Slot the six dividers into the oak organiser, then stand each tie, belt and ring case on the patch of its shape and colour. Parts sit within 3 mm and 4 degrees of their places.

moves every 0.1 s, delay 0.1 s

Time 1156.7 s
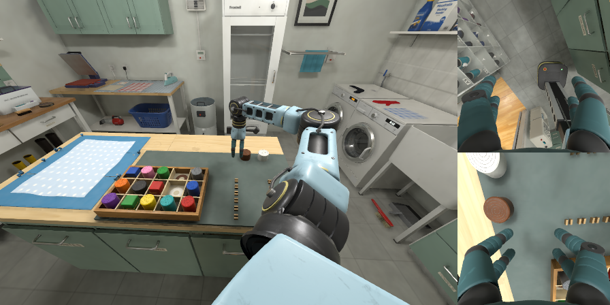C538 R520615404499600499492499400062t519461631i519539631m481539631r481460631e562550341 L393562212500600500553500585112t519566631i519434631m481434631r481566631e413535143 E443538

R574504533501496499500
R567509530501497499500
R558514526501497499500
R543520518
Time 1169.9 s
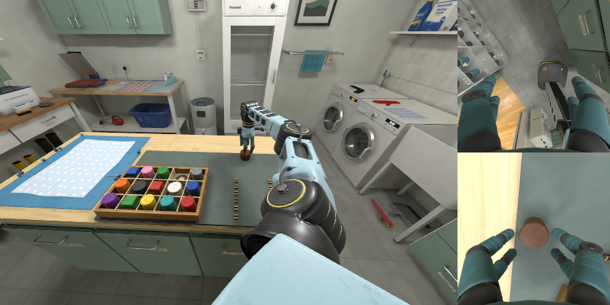C538 R524627419500600500514500401060t518461631i519538631m481538632r481462631e548566346 L393562212500600500553500585112t519566631i519434631m481434631r481566631e413535143 E443538

R500519499
R500515499
R500509499
hold
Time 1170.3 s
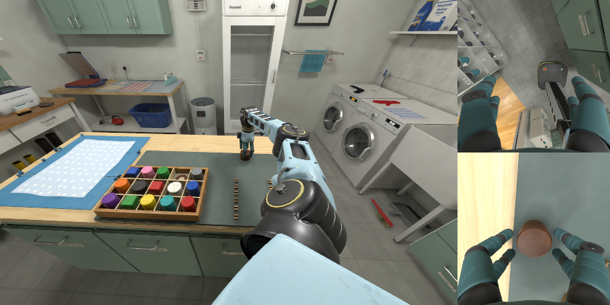C538 R524632419500600500514500401061t518461631i519539631m481539631r481461631e547568346 L393562212500600500553500585112t519566631i519434631m481434631r481566631e413535143 E443538

hold
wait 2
Rt500510500i500495500m500495500r500505500
hold
Rt500505500m500495500r500505500
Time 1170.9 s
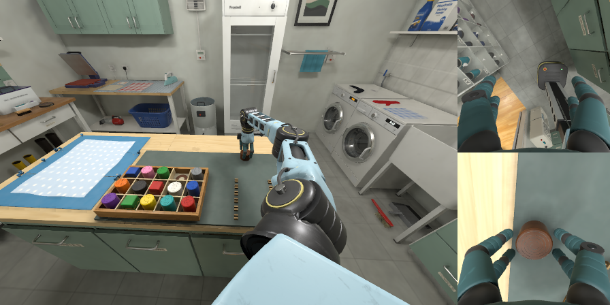C538 R524633419500600500514500401056t518465631i519537631m481538631r481462631e547568346 L393562212500600500553500585112t519566631i519434631m481434631r481566631e413535143 E443538

R501499498t500503500i500495500m500495500r500505500
Ri500495500m500495500r500505500
Ri500495500m500495500r500505500
Rt500505499i500493499m500493499r500506499
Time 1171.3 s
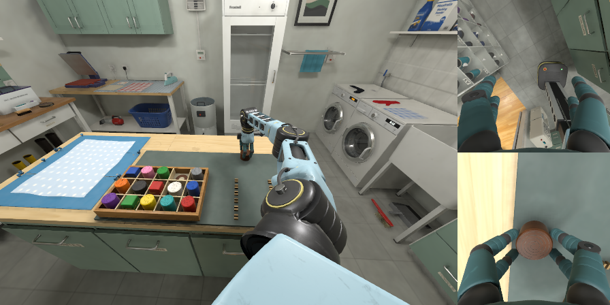C538 R524633419500600500514500401046t518470631i519532631m481533631r481468631e547568346 L393562212500600500553500585112t519566631i519434631m481434631r481566631e413535143 E443538

Rt500512497i500483496m500483496r500516496
R500495499t500518495i500476493m500475493r500524493
R500487499t500514496i500480495m500480495r500520495
R500477499t500510497i500485496m500484496r500515497
R500466498t500507498i500489497m500488497r500511498
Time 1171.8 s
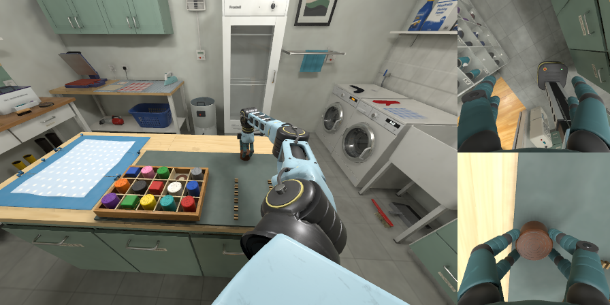C538 R524631419500600500514500401041t519472630i519529631m481531631r481471630e548567346 L393562212500600500553500585112t519566631i519434631m481434631r481566631e413535143 E443538

R498458496500498500500t500505499i500492498m500491498r500508499
R493451494500494500500i500493499m500492499r500507499
R482450489500487500500i500492499m500491499r500508499
R467455481500477500500t500506499i500490498m500489498r500509498
